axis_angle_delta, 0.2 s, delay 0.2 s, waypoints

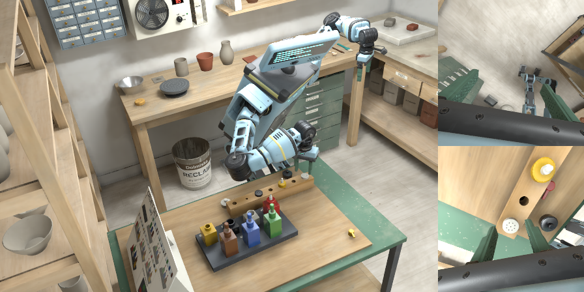R 370 -314 119, -1 -1 -100, -99 -16 1, 49. L 368 364 278, 0 0 -100, 0 -100 0, 110. Base. Camera 966 -1540 1238, -54 62 -58, 80 60 -10

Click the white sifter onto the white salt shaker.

right position: 0.1 1.5 -2.1; rotation: 0.03 0.00 1.00 4.6
left position: 0.0 0.0 0.0; rotation: -0.96 0.27 -0.02 0.1
base: 0.0 0.0 0.0
